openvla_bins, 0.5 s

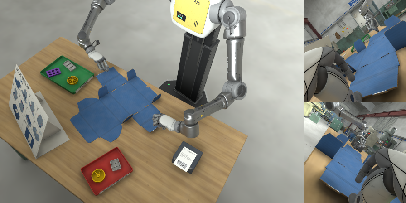R -311 -204 1648, 28 81 51, 60 27 -75, 11, tips 17 34 121, 17 77 123, 7 47 80, -11 44 71. L 33 129 1419, -45 33 83, 76 63 16, 11, tips 17 -35 120, 17 -77 123, 7 -47 80, -10 -44 72. Base. Camera 2052, 4 -59 -81

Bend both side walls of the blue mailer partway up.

128 127 128 128 128 128 50 127 122 128 128 128 128 128 128 128 128 128 128 129 128 128 128 128 128 50 127 134 129 128 128 128 128 128 128 128 128 128 128 128 128
